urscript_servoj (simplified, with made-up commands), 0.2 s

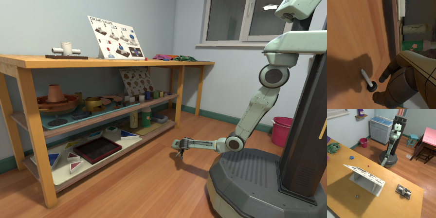R joints 3 9 64 -58 -44 19, 603 -183 72, -7 -71 -70, 100 -9 0, 15, tips 19 32 149, 20 80 150, 8 52 89, -14 48 79. Torso joints 62. Base. Camera 127 947 836, 48 -82 -31, -85 -52 5
servoj([0.0531, 0.1550, 1.1241, -1.0096, -0.7762, 0.3347])
rq_move(222)
set_thumb([0.019, 0.032, 0.149])
set_index([0.020, 0.080, 0.150])
set_middle([0.008, 0.052, 0.089])
set_ring([-0.014, 0.048, 0.079])
set_torso([0.062])
set_base([0.000, 0.000, 0.0000])

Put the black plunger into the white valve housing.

servoj([0.0597, 0.2481, 0.9307, -1.0764, -0.7100, 0.4571])
rq_move(223)
set_index([0.020, 0.080, 0.151])
set_ring([-0.014, 0.048, 0.080])
